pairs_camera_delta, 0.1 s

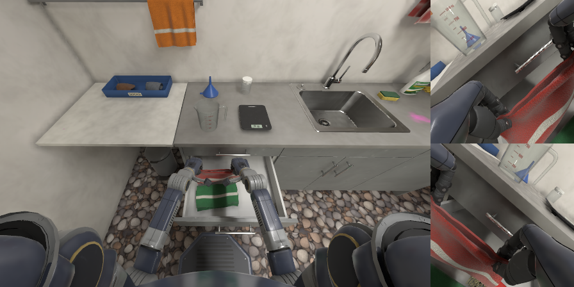R 98 141 770, -9 44 90, -17 -89 42, 2, tips 15 35 125, 21 52 126, 4 53 126, -13 47 121, -28 49 110. L -82 141 771, 9 44 90, -18 89 -42, 1, tips 16 -36 125, 21 -52 126, 5 -51 125, -12 -47 122, -28 -49 110. Base. Head 0 52. Camera 883, 0 -62 -79

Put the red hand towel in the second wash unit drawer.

R: position x=+0 y=+5 z=+6 rotation rx=+0.1 ry=+0.0 rz=+0.0 grip=-2 thumb thumb_x=+4 thumb_y=+32 thumb_z=-15 index index_x=-2 index_y=-21 index_z=-10 middle middle_x=+1 middle_y=-11 middle_z=-6 ring ring_x=+0 ring_y=+0 ring_z=+0 little little_x=+0 little_y=+0 little_z=+0 | L: position x=+0 y=+5 z=+6 grip=-1 thumb thumb_x=+3 thumb_y=-35 thumb_z=-16 index index_x=-2 index_y=+20 index_z=-9 middle middle_x=+0 middle_y=+8 middle_z=-4 ring ring_x=+0 ring_y=+0 ring_z=+0 little little_x=+0 little_y=+0 little_z=+0 | base forward=+0 left=+0 turn_left=+0.0
